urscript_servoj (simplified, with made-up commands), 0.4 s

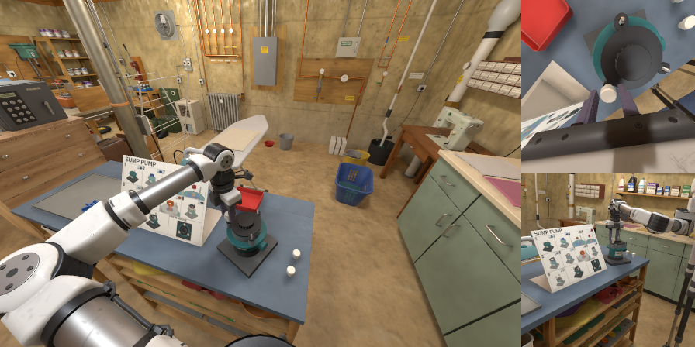R joints -72 96 79 115 79 97 3, 663 107 173, 0 -1 -100, -73 -68 1, 35. Torso joints 669. Base. Camera 258 0 628, 82 -1 -57, -1 -100 0
servoj([-1.2595, 1.6766, 1.3789, 2.0006, 1.3870, 1.6978, 0.0533])
rq_move(173)
set_torso([0.669])
set_base([0.000, 0.000, 0.0000])

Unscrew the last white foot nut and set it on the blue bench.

servoj([-1.2595, 1.6666, 1.3704, 2.0007, 1.3931, 1.7061, 1.0077])
